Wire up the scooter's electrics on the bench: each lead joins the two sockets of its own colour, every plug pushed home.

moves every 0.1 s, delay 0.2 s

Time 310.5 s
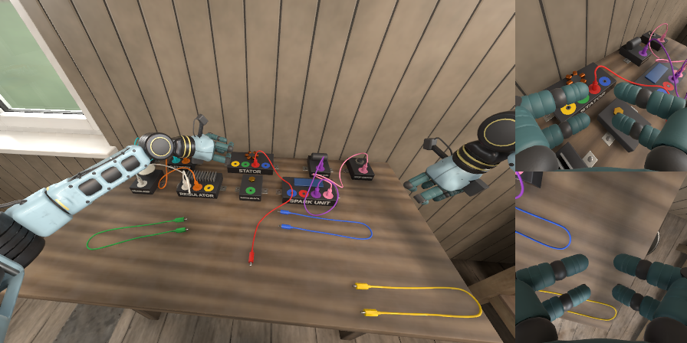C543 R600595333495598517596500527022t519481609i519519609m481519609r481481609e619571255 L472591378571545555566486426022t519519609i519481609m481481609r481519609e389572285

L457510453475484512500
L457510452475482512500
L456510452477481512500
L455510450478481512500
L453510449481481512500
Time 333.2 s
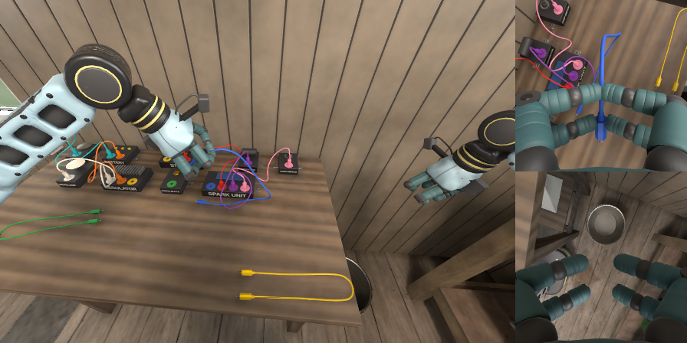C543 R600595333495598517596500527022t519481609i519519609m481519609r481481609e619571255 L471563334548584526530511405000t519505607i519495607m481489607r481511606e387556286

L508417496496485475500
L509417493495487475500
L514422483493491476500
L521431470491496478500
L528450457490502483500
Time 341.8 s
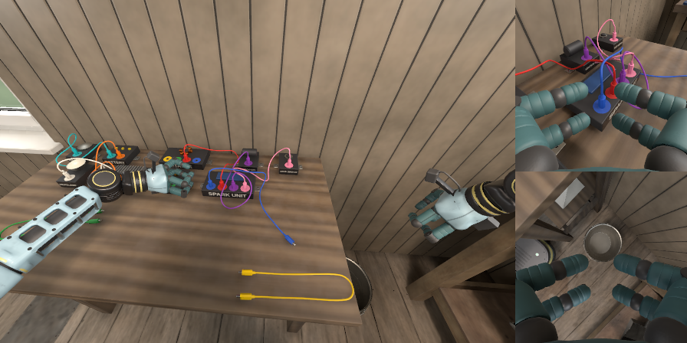C543 R595602322484593533575490565022t519481609i519519609m481519609r481481609e624544230 L445604362581534549552500414023t519519609i519481609m481481609r481519609e380582262

L470492489468481533500
L469493489470478533500
L467492487472476533500
L465491485475475531500
L461488481481477523500
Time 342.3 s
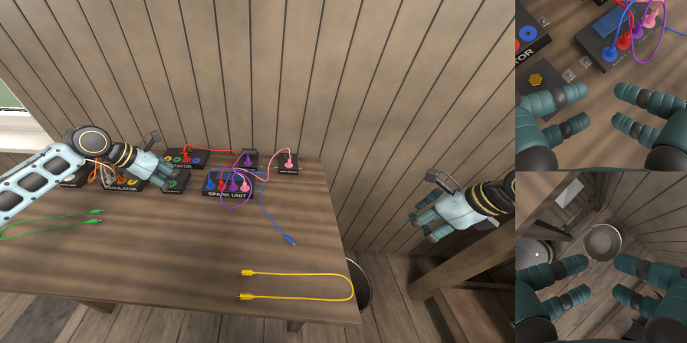C543 R595602322484593533575490565022t519481609i519519609m481519609r481481609e624544230 L432601356543584533571491430023t519519609i519481609m481481609r481519609e378568269

L460486479488481514500
L465487480494488506500
L474489484
L485494490
hold
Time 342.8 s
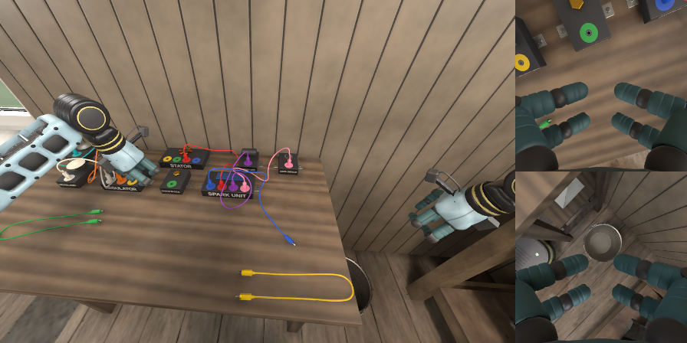C543 R595602322484593533575490565022t519481609i519519609m481519609r481481609e624543230 L415596349508598517590500457023t519519609i519481609m481481609r481519609e379565273

hold
hold
hold
hold
hold
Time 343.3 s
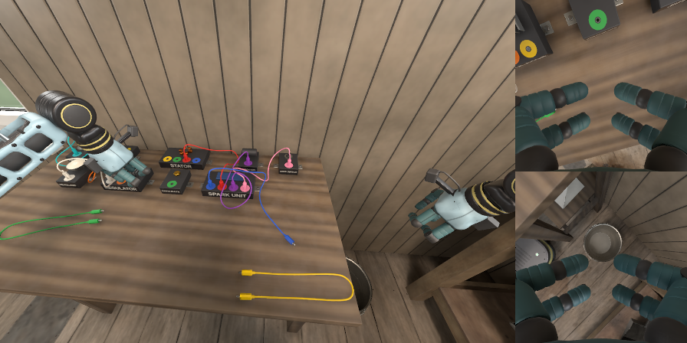C543 R595602322484593533575490565022t519481609i519519609m481519609r481481609e624544230 L411595346507598516591500458023t519519609i519481609m481481609r481519609e378563271

R499499499
hold
hold
R499500498
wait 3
B500501500
B500506500
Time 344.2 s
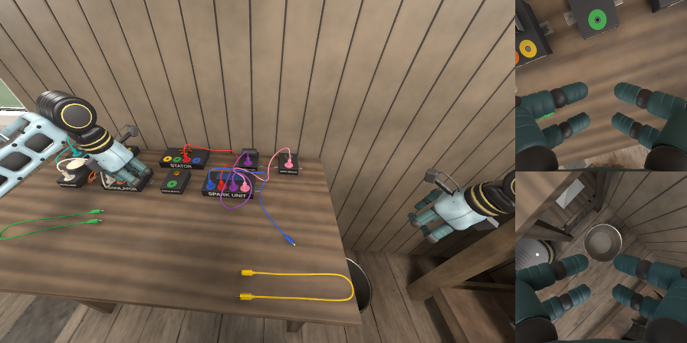C543 R594602322484593533575490565022t519481609i519519609m481519609r481481609e624544230 L411595346507598516591500458023t519519609i519481609m481481609r481519609e378563271

R500499499 B500515500
B500526500
B501537500
B501546500
B501553500
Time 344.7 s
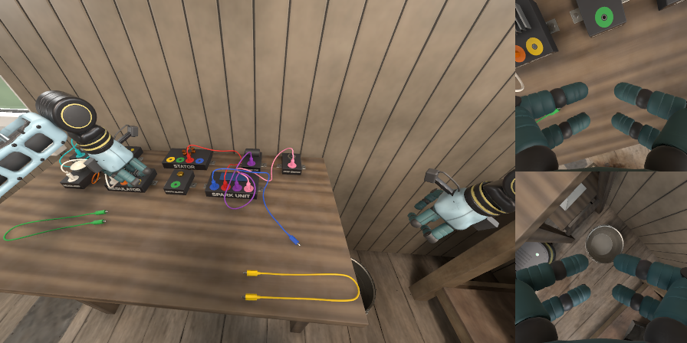C543 R594603322483593533575490565022t519481609i519519609m481519609r481481609e623544230 L411594346507598516591501458023t519519609i519481609m481481609r481519609e376563271

B501559501
B501563501
B501565500
B501565500
B501563500
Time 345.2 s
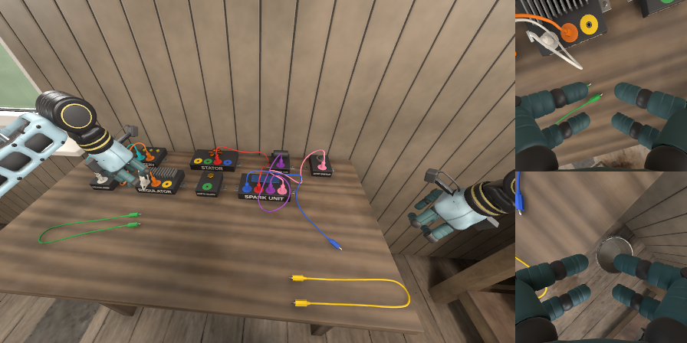C543 R594602322484593533575490565022t519481609i519519609m481519609r481481609e624544230 L411595346507598516591500458023t519519609i519481609m481481609r481519609e377563271

B501559501
B501553501
B501546500
B501537500
B500528500
